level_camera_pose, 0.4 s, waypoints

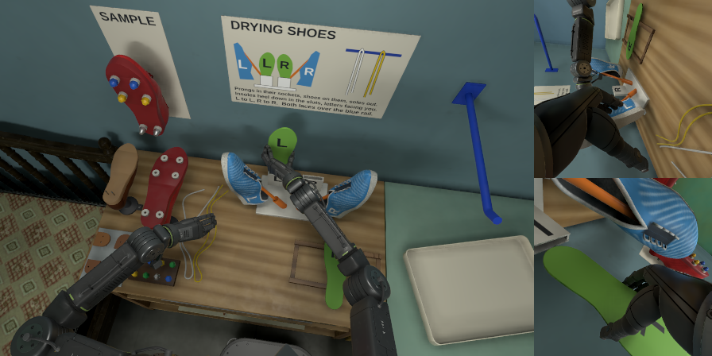R 49 959 605, 15 13 98, -99 5 15, 67, tips 14 -1 105, 17 78 106, 4 80 105, -11 82 102, -23 78 91. L -207 991 366, -1 77 64, -100 0 -2, 81, tips 13 10 103, 17 -87 105, 4 -90 105, -10 -90 102, -23 -88 85. Base. Camera 1953, 0 88 47, 100 -1 0
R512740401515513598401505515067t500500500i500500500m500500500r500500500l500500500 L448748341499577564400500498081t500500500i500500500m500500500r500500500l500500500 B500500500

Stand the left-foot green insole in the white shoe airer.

R512743401516512598401505515052t499510501i500495501m500498500r501498500l500501499 L448748341498576565400500497081i500498499m500501501l500500501 B500500501
